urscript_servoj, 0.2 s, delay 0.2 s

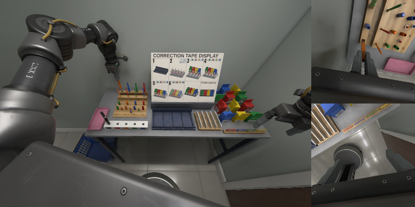R joints -39 135 32 120 -59 21 153, 445 -385 210, 0 0 -100, 0 -100 0, 110. L joints 109 32 -130 55 -74 29 38, 638 444 162, 0 1 -100, -97 -26 0, 9. Torso joints 755. Camera 125 21 597, 63 18 -76, 27 -96 0
servoj([-0.6772, 2.3546, 0.5620, 2.0910, -1.0328, 0.3682, 2.6660]) # right
rq_move(0) # right
servoj([1.8957, 0.5511, -2.2639, 0.9667, -1.2930, 0.5102, 0.6565]) # left
rq_move(235) # left
set_torso([0.755])

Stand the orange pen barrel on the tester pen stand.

servoj([-0.6748, 2.3538, 0.5623, 2.0939, -1.0335, 0.3680, 2.6677]) # right
servoj([2.1271, 0.6133, -2.2774, 1.2684, -1.3638, 0.5254, 0.8142]) # left
rq_move(255) # left
